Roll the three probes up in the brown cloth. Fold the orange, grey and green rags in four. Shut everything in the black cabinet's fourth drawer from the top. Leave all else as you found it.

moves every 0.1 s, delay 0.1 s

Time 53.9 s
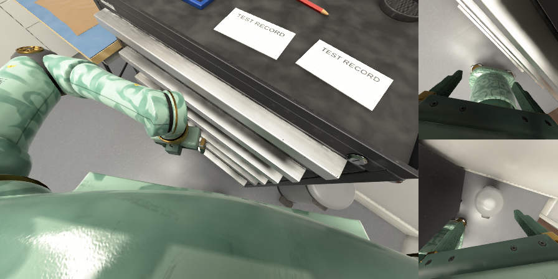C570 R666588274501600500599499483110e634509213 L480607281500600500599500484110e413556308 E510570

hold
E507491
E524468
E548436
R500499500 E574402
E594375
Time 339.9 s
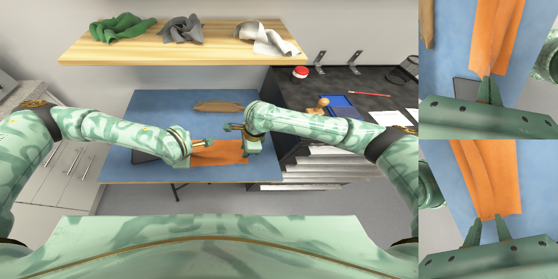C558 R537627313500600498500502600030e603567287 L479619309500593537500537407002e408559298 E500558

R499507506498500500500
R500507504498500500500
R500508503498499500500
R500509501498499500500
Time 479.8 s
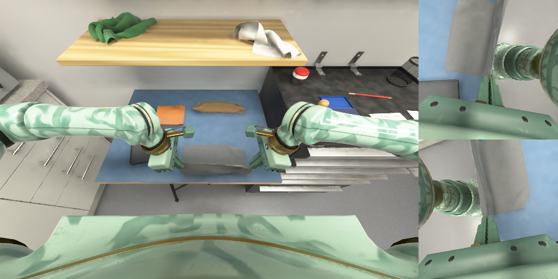C558 R536608291472596495500505600002e621556275 L477608292526596495499495400002e391552289 E500558

hold
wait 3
R500500503498500499500 L500500503498500500500
R501500507496500498500 L500500507496500500500
R501501511494499497500 L499500512493500500500
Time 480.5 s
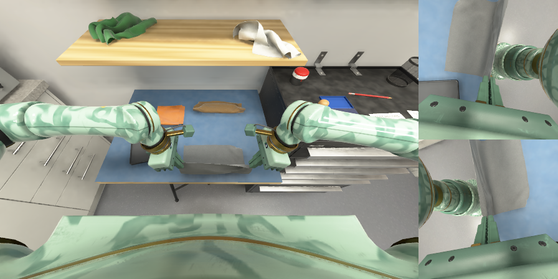C558 R536608293473596493500507600002e620556276 L477608293526596493499493400002e391552290 E500558

R501502514492499496500 L499501514491500500500
R500502515491500496500 L499502515491500500500
R500503515492500496500 L500503515492500500500
R501504515493499497500 L500505514492500500500
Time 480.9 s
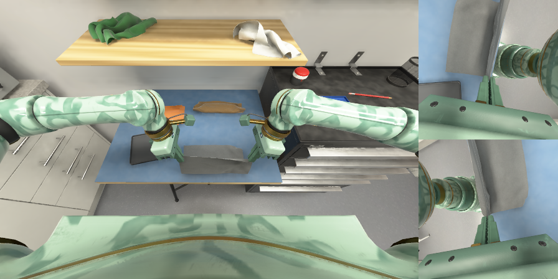C558 R536609298478596482501519598002e616555281 L476609298526595482499481402002e392551291 E500558

R501506514494500499500 L500506514493500500500
R500508514494500500500 L500508514494500500500
R500509513494500500500 L500509514494500500500
R500509513494500500500 L500510513494500500500
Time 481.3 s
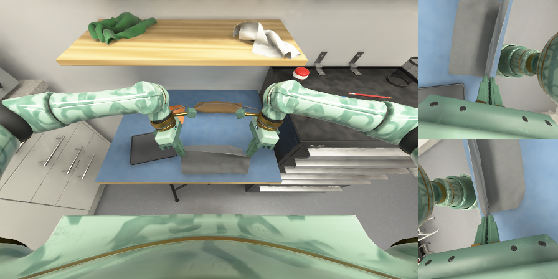C558 R537612304479594472500529596002e612555285 L476612305526592472499471404002e395552293 E500558

R500510513494500500500 L500510513495499500500
R500511513494500500500 L500511512495500500500
R500510512495500500500 L500510512494500500500
R500511512495500500500 L500511512494500500500
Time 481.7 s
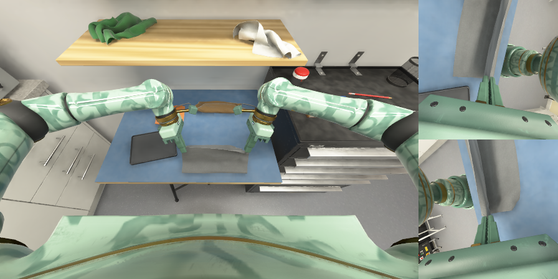C558 R537617310479591463500538593002e607557289 L476617310526589464499463407002e400555295 E500558

R500511512495500499500 L500511512495500501500
R500511512495500499500 L500511511495500501500
R500511511495500500500 L500511511495500500500
R500512510495501500500 L500512511495500500500
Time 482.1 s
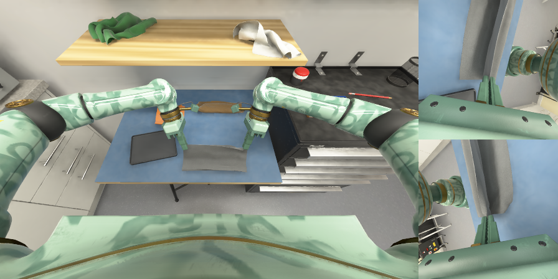C558 R537621315480588456500545589002e601560292 L476621315525586456499455411002e406557297 E500558

R500513510495501500500 L500513511495500500500
R500513511495500500500 L500513510495500500500
R500513510496500500500 L500513509496499500500
R500513509496500500500 L500513509496499500500
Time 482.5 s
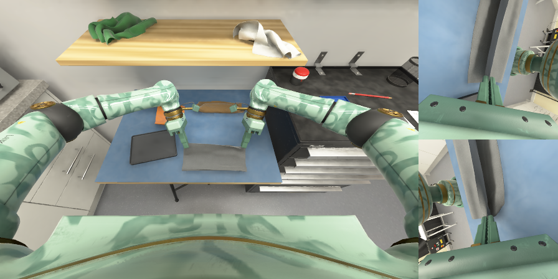C558 R537627320479584449500552585002e595562295 L476627320526582449499448415002e412561299 E500558

R500513508496500500500 L500513508496500500500
R500511506497500500500 L500511506497500500500
R500508504498500499500 L500509504498500501500
R500504502
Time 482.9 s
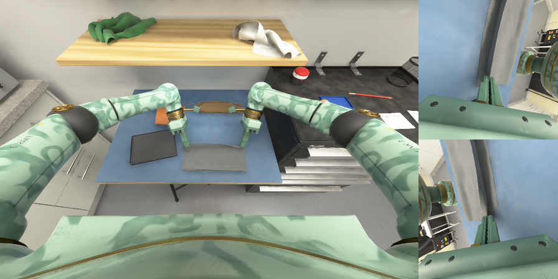C558 R537632323479580445500557582002e587565296 L476632323526579445500443418002e419564300 E500558

L500501500500500500500
hold
hold
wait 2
R500499500500500501510 L500499500500500500510
